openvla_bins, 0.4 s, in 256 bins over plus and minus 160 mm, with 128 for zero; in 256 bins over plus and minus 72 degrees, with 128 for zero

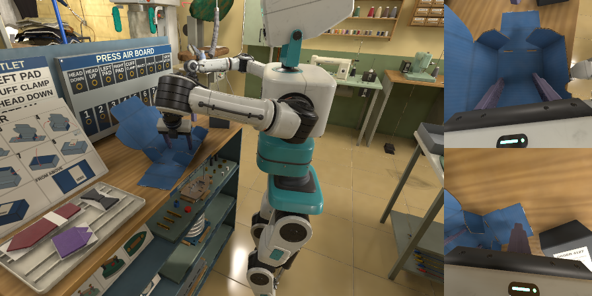R -145 -150 1211, 2 96 28, 69 -22 69, 0. L -185 -9 1039, 1 53 85, 100 6 -4, 79. Base. Camera 525, 3 -87 -49

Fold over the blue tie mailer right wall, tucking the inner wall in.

140 133 157 148 82 113 0 128 128 128 128 128 128 159 128 128 128
